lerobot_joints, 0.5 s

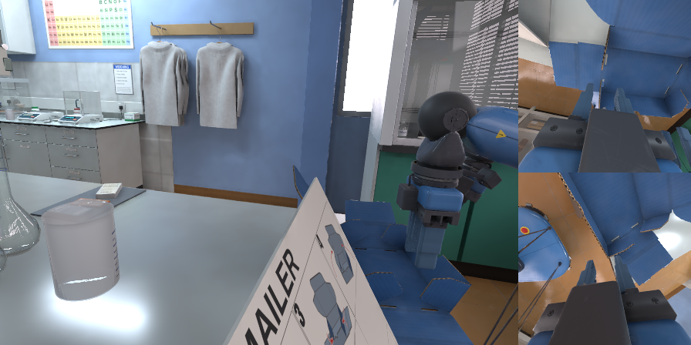R joints -46 -6 108 -15 -86 -38, 383 14 899, 37 0 -93, 92 -12 36, 36. L joints 2 4 102 0 -106 5, 457 227 913, 0 -1 -100, 12 -99 1, 40. Torso joints 779. Base. Camera 609 737 1167, 24 -93 -26, -97 -25 3
{"right_j1.pos": -46.0, "right_j2.pos": -5.9, "right_j3.pos": 107.7, "right_j4.pos": -15.2, "right_j5.pos": -86.4, "right_j6.pos": -38.0, "right_grip.pos": 39, "left_j1.pos": 1.9, "left_j2.pos": 3.9, "left_j3.pos": 102.2, "left_j4.pos": 0.3, "left_j5.pos": -106.1, "left_j6.pos": 4.8, "left_grip.pos": 43, "t1.pos": 779.2, "forward.pos": 0.0, "left.pos": 0.0, "turn_left.pos": 0.0}

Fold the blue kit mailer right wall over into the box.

{"right_j1.pos": -50.6, "right_j2.pos": -1.6, "right_j3.pos": 101.3, "right_j4.pos": -14.2, "right_j5.pos": -83.0, "right_j6.pos": -49.8, "right_grip.pos": 39, "left_j1.pos": 2.1, "left_j2.pos": 3.9, "left_j3.pos": 102.2, "left_j4.pos": -0.2, "left_j5.pos": -106.1, "left_j6.pos": 8.0, "left_grip.pos": 43, "t1.pos": 779.2, "forward.pos": 0.1, "left.pos": 0.1, "turn_left.pos": 0.0}
